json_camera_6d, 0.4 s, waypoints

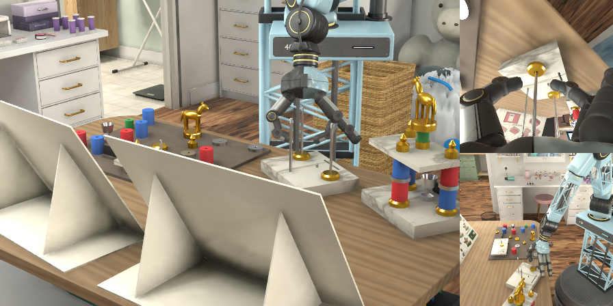R 172 -28 1814, -5 100 -5, 99 4 -11, 50, tips 0 -37 159, 30 125 157, 0 36 161, -30 125 157. Camera 659, -2 -94 -34
{"arm": {"position": [0.172, -0.028, 1.814], "rotation": [0.106, 0.054, 0.993, 0.993, 0.041, -0.108], "gripper": 0.050, "thumb": [0.000, -0.037, 0.159], "index": [0.030, 0.125, 0.157], "middle": [0.000, 0.036, 0.161], "ring": [-0.030, 0.125, 0.157]}}

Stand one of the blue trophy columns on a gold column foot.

{"arm": {"position": [0.171, -0.033, 1.813], "rotation": [0.107, 0.009, 0.994, 0.993, 0.041, -0.107], "gripper": 0.050, "thumb": [0.000, -0.038, 0.159], "index": [0.030, 0.124, 0.157], "middle": [0.000, 0.035, 0.162], "ring": [-0.030, 0.125, 0.157]}}
